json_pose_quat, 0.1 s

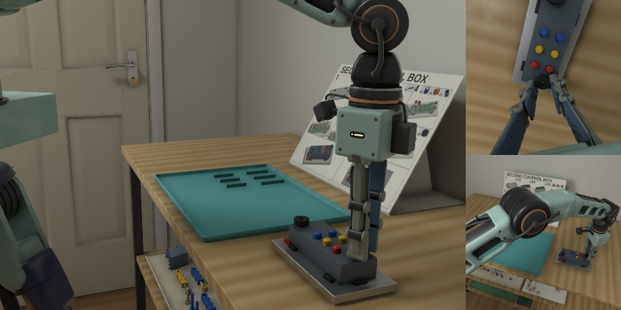R 704 -22 71, 0 0 -100, 35 94 0, 24. Base. Camera 708 -655 338, -28 93 -24, 96 29 0
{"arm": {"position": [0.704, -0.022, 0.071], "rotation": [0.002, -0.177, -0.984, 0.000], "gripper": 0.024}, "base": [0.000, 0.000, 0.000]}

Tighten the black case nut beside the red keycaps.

{"arm": {"position": [0.704, -0.021, 0.071], "gripper": 0.000}}
